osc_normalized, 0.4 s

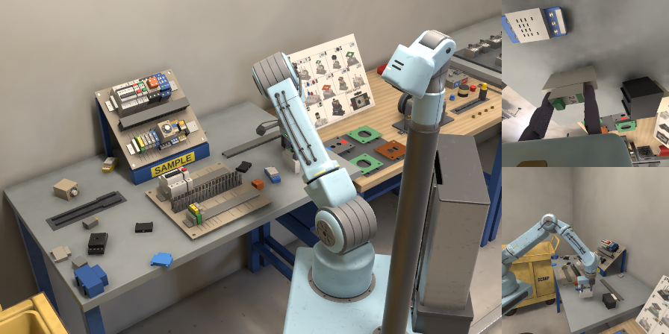R 256 -521 62, -1 -1 -100, 59 -81 0, 44. Base. Camera 62 1122 1089, 16 -82 -55, -98 -17 -3

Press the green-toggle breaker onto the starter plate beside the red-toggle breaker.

[0.021, 0.013, 0.075, 0.000, 0.000, 0.000, 0.04, 0.000, 0.000, 0.000]
